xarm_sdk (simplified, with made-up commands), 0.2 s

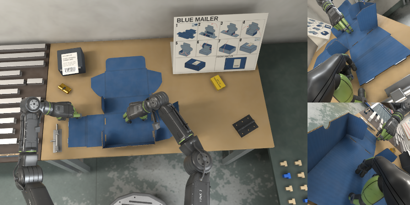R 558 30 17, 1 0 -100, -16 99 0, 49, tips 16 13 124, 24 77 125, 6 76 125, -10 41 60, -22 40 55. L 540 341 4, 2 -9 -100, -16 98 -9, 29, tips 16 -16 107, 16 -78 108, 6 -44 74, -10 -40 66, -21 -39 60. Base. Camera 176 -85 1290, 35 3 -94, 8 -100 0
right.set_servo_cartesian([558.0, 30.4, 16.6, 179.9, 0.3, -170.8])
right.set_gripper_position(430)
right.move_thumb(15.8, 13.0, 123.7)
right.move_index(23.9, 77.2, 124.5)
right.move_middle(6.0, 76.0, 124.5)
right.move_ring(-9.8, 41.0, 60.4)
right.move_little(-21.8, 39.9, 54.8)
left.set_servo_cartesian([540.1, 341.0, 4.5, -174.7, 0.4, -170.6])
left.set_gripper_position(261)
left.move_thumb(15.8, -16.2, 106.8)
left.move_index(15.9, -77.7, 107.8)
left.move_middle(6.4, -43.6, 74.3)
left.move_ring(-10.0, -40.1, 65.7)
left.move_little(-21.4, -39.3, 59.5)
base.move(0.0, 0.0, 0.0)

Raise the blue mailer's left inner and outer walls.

right.set_servo_cartesian([556.7, 27.8, -3.7, 179.6, 0.0, -170.8])
right.set_gripper_position(300)
right.move_thumb(15.6, 20.0, 123.9)
right.move_index(23.6, 75.9, 124.8)
right.move_middle(6.0, 75.6, 124.6)
right.move_ring(-9.9, 41.2, 59.7)
right.move_little(-21.5, 39.9, 54.9)
left.set_servo_cartesian([541.3, 338.9, -5.3, -174.8, 0.4, -170.5])
left.move_thumb(15.7, -16.1, 106.8)
left.move_index(15.8, -77.8, 107.8)
left.move_middle(6.6, -43.7, 74.6)
left.move_ring(-10.1, -40.3, 66.3)
left.move_little(-20.7, -38.8, 59.6)
